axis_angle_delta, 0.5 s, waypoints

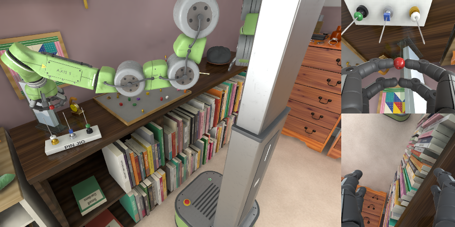R 252 -524 86, 0 -1 -100, 91 41 0, 126, tips 18 -74 147, 18 74 147, -18 74 147, -18 -74 147. L 502 569 178, 48 -14 -86, 27 96 -1, 15, tips 18 16 131, 18 -14 131, -18 -8 129, -18 8 129. Base. Camera -303 665 549, 61 -57 -55, -69 -72 -3

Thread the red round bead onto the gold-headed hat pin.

right position: 0.0 0.1 0.0
left position: -1.1 4.6 -0.2; rotation: 0.83 0.08 0.56 0.4; gripper: 0.0; thumb: 0.0 -0.4 -0.2; index: 0.0 0.6 -0.2; middle: 0.0 0.0 -0.1; ring: 0.0 -0.1 0.0
base: 0.0 0.0 0.0
